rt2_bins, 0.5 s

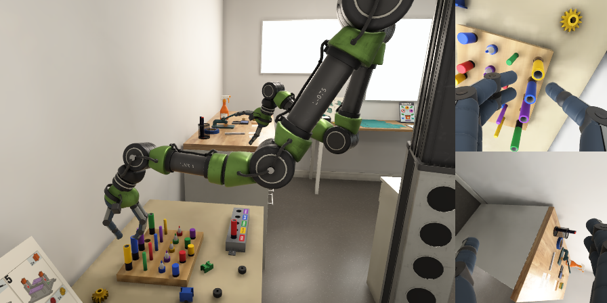R 569 -373 320, 80 -25 -54, 52 -16 84, 126, tips 0 -75 146, 12 74 147, -12 74 147. L 637 340 140, -6 -4 -100, 88 47 -7, 35, tips 0 27 146, 12 -25 147, -12 -25 147. Base. Camera 73 888 594, 40 -87 -28, -91 -42 0

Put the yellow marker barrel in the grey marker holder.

0 128 128 128 128 128 128 0 128 128 128 128 128 128 128 128 128 130 130 123 128 128 130 185 128 128 128 128 128 128 128 128 128 128 128 128
